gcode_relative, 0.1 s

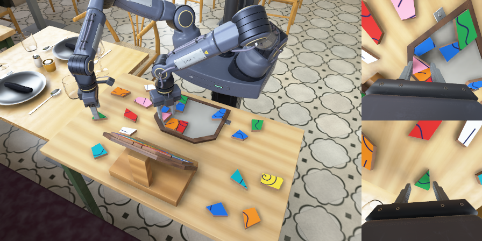R 551 -317 37, -1 0 -100, 76 65 -1, 58. L 430 -53 46, 0 0 -100, -80 60 0, 45. Base. Camera 1048 374 789, -60 -35 -72, -50 87 -1

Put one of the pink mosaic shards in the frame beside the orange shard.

T1 G91 G1 X0.2 Y0.1 Z-2.0
T2 G91 G1 X0.1 Y0.1 Z-2.4 A0.0 B0.0 C0.0 S35.5
